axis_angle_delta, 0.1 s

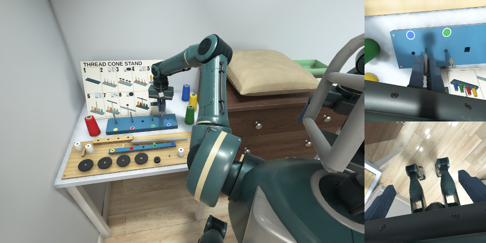R 352 -21 1063, 0 0 -100, 0 -100 0, 110. L 364 591 868, -1 0 -100, -39 92 0, 7. Base. Camera -216 168 1417, 66 35 -66, 50 -87 4

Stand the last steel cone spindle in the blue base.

right position: 0.0 0.0 0.0
left position: 2.8 -1.2 -1.0; rotation: 0.08 -0.15 0.98 2.0; gripper: 0.0
base: 0.0 0.0 0.0
